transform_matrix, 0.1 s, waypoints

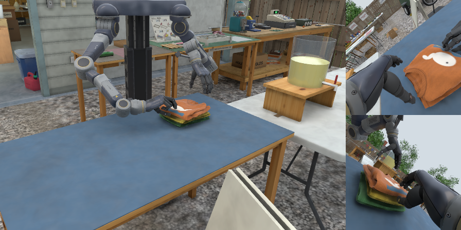R 517 11 71, 7 79 -61, 0 61 79, 30, tips 15 25 124, 24 70 125, 6 70 125, -10 40 66, -22 39 60. L 431 189 133, 9 -8 -99, -97 -24 -7, 96, tips 15 16 121, 21 -108 122, 4 -110 124, -12 -110 120, -28 -107 100. Base. Camera 1772 -441 639, -86 32 -41, 33 94 3
right matrix: -0.998 0.003 0.068 0.517 0.056 0.614 0.787 0.011 -0.040 0.789 -0.613 0.071; gripper: 0.030; thumb: 0.015 0.025 0.124; index: 0.024 0.070 0.125; middle: 0.006 0.070 0.125; ring: -0.010 0.040 0.066; little: -0.022 0.039 0.060
left matrix: 0.235 -0.967 0.093 0.431 -0.967 -0.243 -0.080 0.189 0.101 -0.071 -0.992 0.133; gripper: 0.096; thumb: 0.015 0.016 0.121; index: 0.021 -0.108 0.122; middle: 0.004 -0.110 0.124; ring: -0.012 -0.110 0.120; little: -0.028 -0.107 0.100
base: 0.000 0.000 0.000

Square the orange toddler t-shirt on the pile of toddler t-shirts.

right matrix: -0.998 0.003 0.068 0.518 0.055 0.633 0.772 0.013 -0.041 0.774 -0.632 0.069; thumb: 0.015 0.024 0.125; index: 0.024 0.068 0.126
left matrix: 0.241 -0.966 0.088 0.430 -0.965 -0.249 -0.082 0.190 0.101 -0.065 -0.993 0.133
